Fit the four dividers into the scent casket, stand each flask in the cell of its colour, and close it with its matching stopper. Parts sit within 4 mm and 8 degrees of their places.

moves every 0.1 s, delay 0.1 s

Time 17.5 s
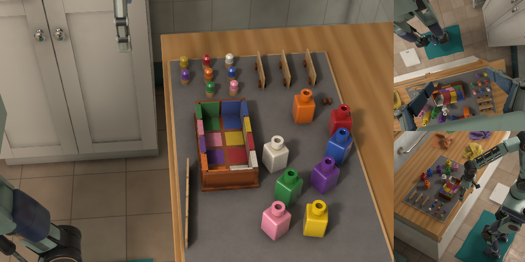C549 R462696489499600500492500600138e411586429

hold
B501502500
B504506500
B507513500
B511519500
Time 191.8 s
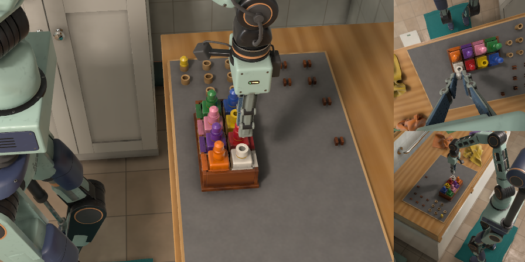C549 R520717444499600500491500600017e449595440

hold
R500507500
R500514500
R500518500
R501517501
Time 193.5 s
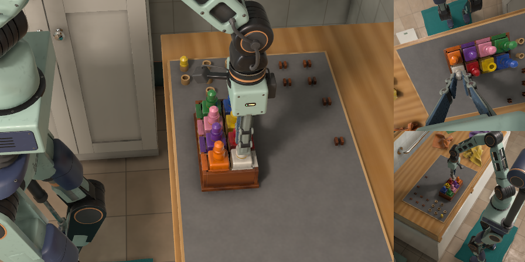C549 R520731444501600500491500600017e456600438

R500502500
R500501500
R500500500500501500512
hold
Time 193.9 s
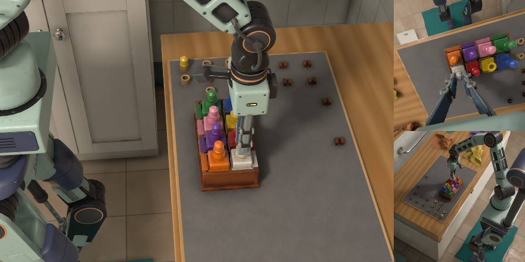C549 R520731444500600500491500600017e456601438

R500500500500500500500
hold
R500498500
R500489500
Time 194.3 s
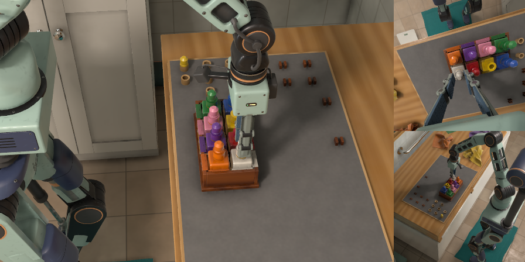C549 R520731444500600500491500600029e456600438

R499479502
R497470509
R493467517500500500504
R488474529
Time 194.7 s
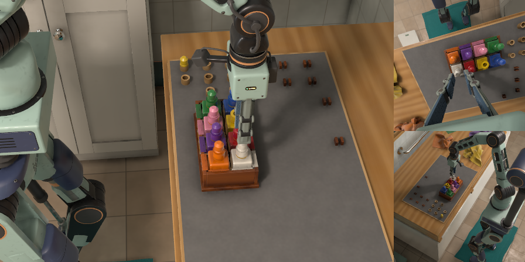C549 R519720447500600500491500600029e451597440

R485486540
R483499546
R482507548
R482511547
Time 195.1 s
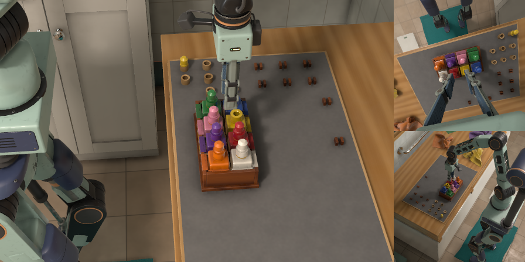C549 R512716465500600500491500600033e445592448

R481514548
R481515547
R481515548e510504513
R482514548e511505514
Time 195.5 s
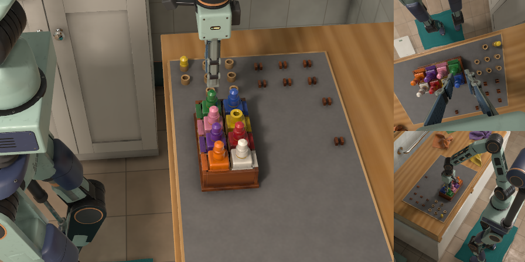C549 R504722486500600499491501600033e446592456

R482514547
R481515547
R482516547
R483519545
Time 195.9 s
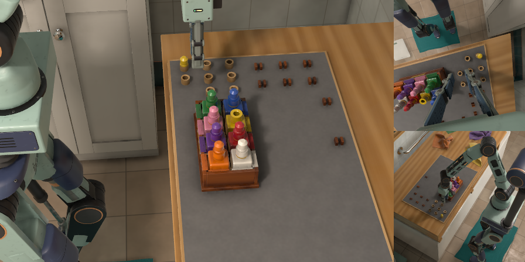C549 R496728506500600499491501600033e451594464

R484521541
R487521532
R492520522501500500500
R495516512
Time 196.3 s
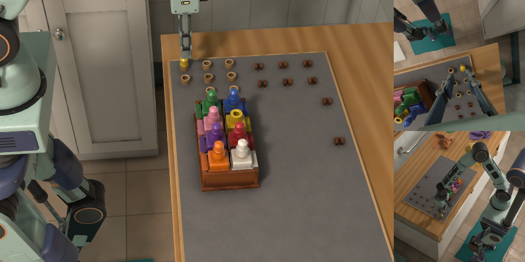C549 R490737523500600499491501600033e457599476

R498511505
R500505501501500500500
hold
hold
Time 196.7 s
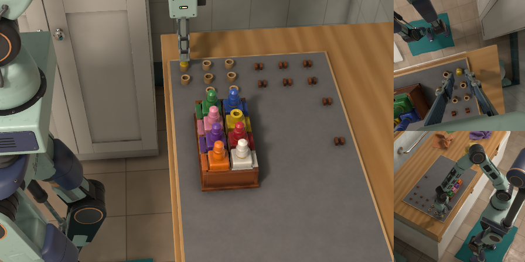C549 R489741525500600500491500600033e460602479

hold
hold
R500506499
R500512499
R500515500
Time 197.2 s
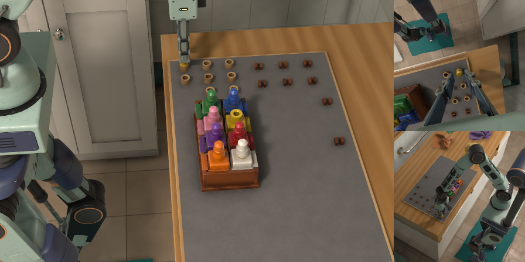C549 R489742525500600500491500600033e460602479

R500513500
R500510500
R500506500
R500503500
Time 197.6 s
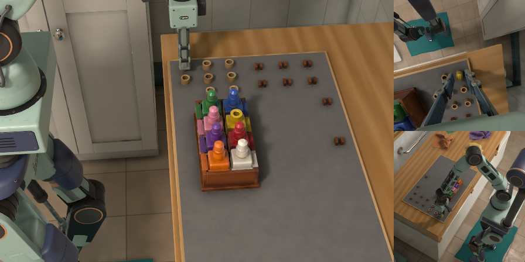C549 R489748525499600500491500600033e463605482

hold
hold
R500500500500500500477
hold
hold
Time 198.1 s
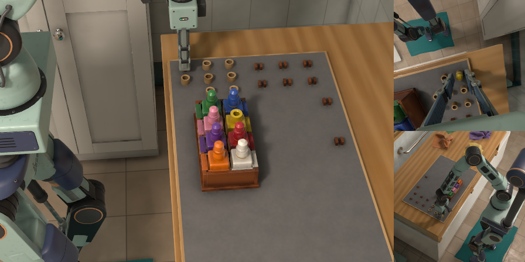C549 R489749525500600500491500600031e463606482

hold
hold
hold
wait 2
R500490500
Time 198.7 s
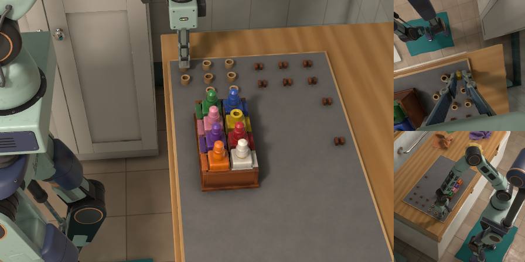C549 R489749525500600500491500600017e463606482

R501478499
R504467492
R508460484
R513463474
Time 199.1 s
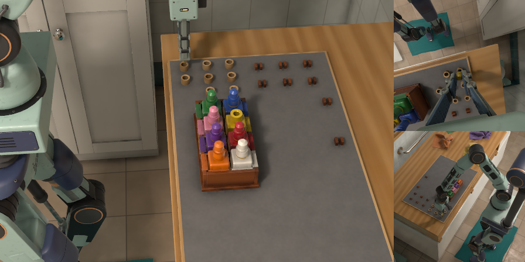C549 R489742524500600500491500600017e459601478

R517469466
R520475460
R521480458e491493475
R523484456e494495477
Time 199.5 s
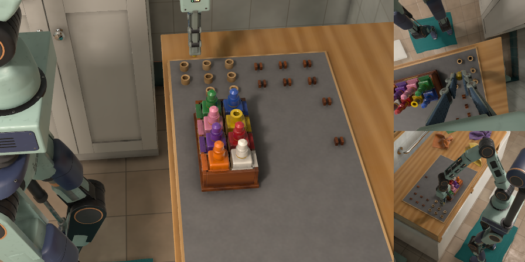C549 R497726509500600501491499600017e451594466

R523486456e495497480
R523487456
R523487455
R522489456499500500500
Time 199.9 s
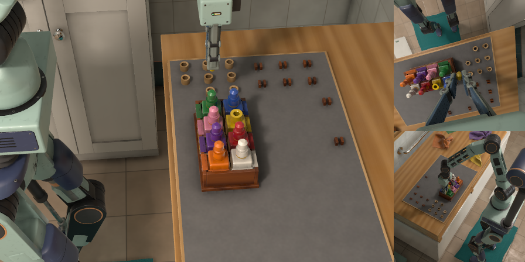C549 R505720493499600501491499600017e448592456

R521491459
R518496465
R514501472
R509505483
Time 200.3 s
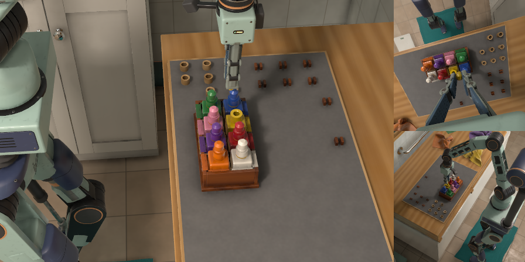C549 R515715472499600501491499600017e448593450

R504507493
R501505498
hold
hold
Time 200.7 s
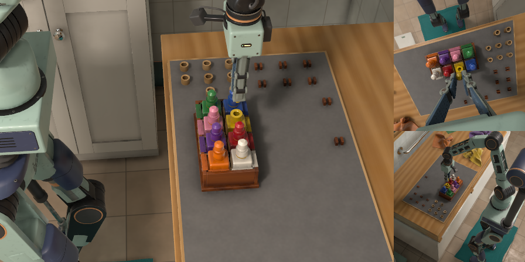C549 R518717468499600500491500600017e451594448

hold
hold
R500507501
R500515501
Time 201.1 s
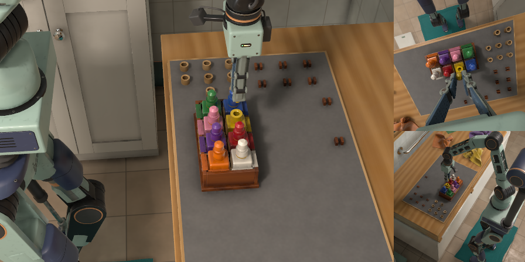C549 R518718468500600500491500600017e450594448

R500519501
R500518500
R500514500
R500510500
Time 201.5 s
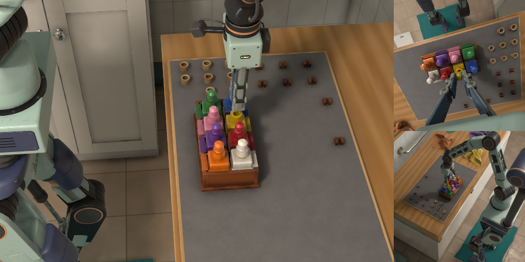C549 R518724468499600500491500600017e455597448

R500509500
R499511500
R499513500
R498515500
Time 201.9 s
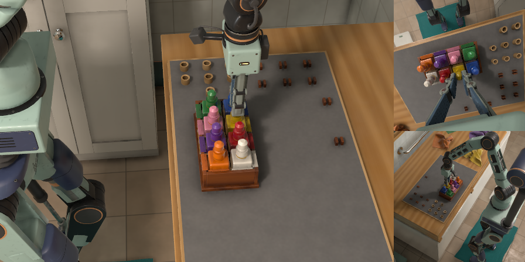C549 R518729468500600500491500600017e457598448

R498516500
R497515500
hold
hold
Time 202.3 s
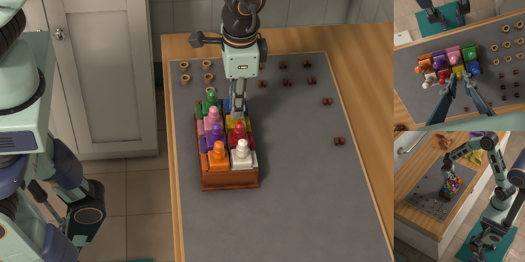C549 R518731468501600500491500600017e458599448

R499508500
R500503500
R500501500
R500500500500500501512
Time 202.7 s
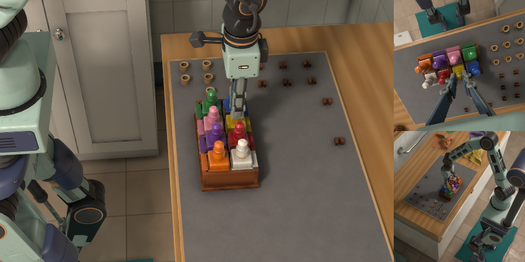C549 R518731468500600500491500600017e458599448

hold
R500500500500500500500
hold
R500498500e499500496
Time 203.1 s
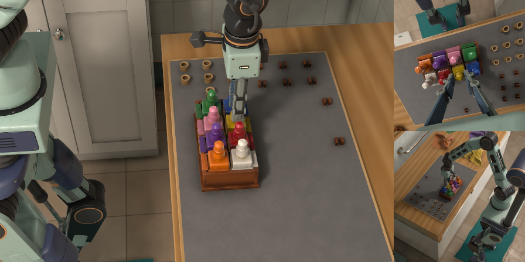C549 R518731468499600500491500600029e458599448

R500491500
R501481499
R502467498
R502458496500500500540
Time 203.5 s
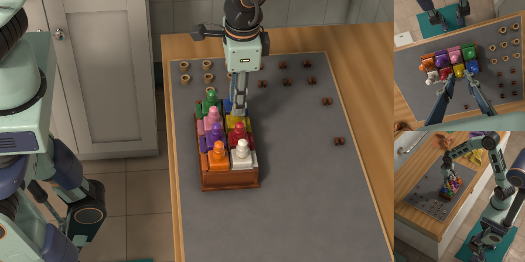C549 R518725468500600500491500600029e456598447

R502457492500500500540
R504459490500500500540
R505466490
R504473493
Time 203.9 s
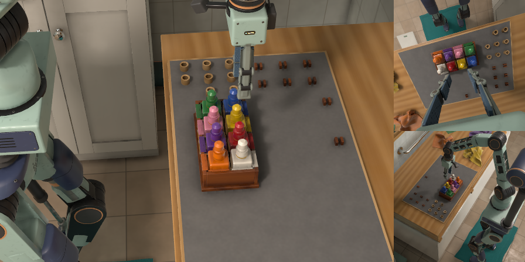C549 R520706464500600500491500600057e446592448

R502483495
R501490497
R501495498
hold
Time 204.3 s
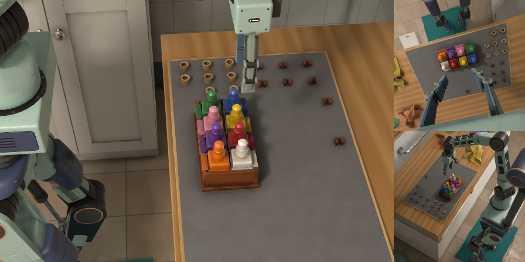C549 R520699462500600500491500600070e442590448

hold
hold
hold
hold
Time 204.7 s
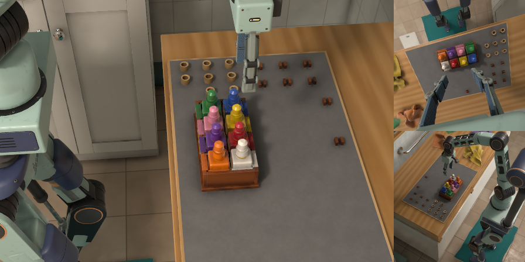C549 R520699462500600500491500600070e442590448

hold
hold
hold
hold
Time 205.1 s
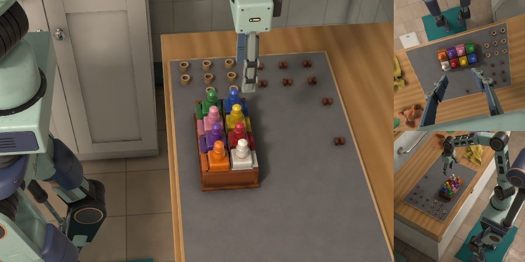C549 R520699462500600500491500600070e442590448

done
